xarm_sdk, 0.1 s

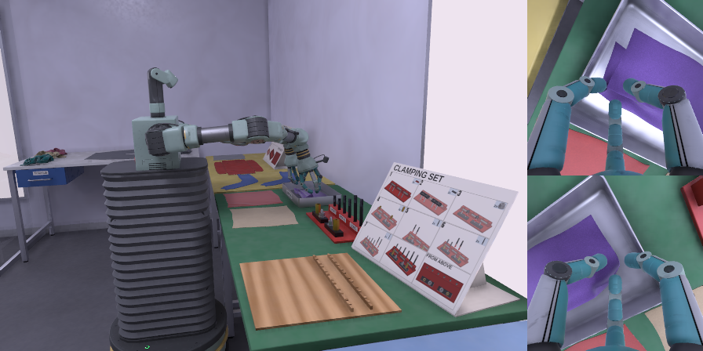R 685 -127 68, 28 -13 -95, -85 -50 -18, 25, tips 0 -20 147, 19 11 147, -17 10 147. L 674 99 64, 28 13 -95, 85 -49 18, 25, tips 0 20 147, 18 -11 147, -18 -10 146. Base. Camera 175 -1733 486, 17 96 -20, 98 -18 -3
right.set_servo_cartesian([685.3, -126.9, 68.4, -169.2, -14.7, -62.4])
right.set_gripper_position(151)
right.move_thumb(0.0, -20.1, 146.7)
right.move_index(18.9, 10.8, 147.2)
right.move_middle(-17.3, 10.1, 146.9)
left.set_servo_cartesian([673.8, 99.4, 64.3, 169.3, -14.6, 62.8])
left.set_gripper_position(149)
left.move_thumb(0.0, 20.1, 146.7)
left.move_index(18.2, -10.5, 147.2)
left.move_middle(-17.6, -10.1, 146.2)
base.move(0.0, 0.0, 0.0)

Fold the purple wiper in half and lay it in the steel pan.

right.set_servo_cartesian([691.4, -124.2, 79.8, -169.7, -14.1, -62.3])
right.set_gripper_position(148)
right.move_thumb(0.0, -20.2, 146.7)
right.move_index(17.6, 10.1, 146.9)
right.move_middle(-17.7, 9.7, 147.1)
left.set_servo_cartesian([680.1, 97.5, 75.5, 170.1, -13.8, 62.6])
left.move_index(18.0, -10.5, 147.2)
left.move_middle(-18.0, -10.1, 146.8)
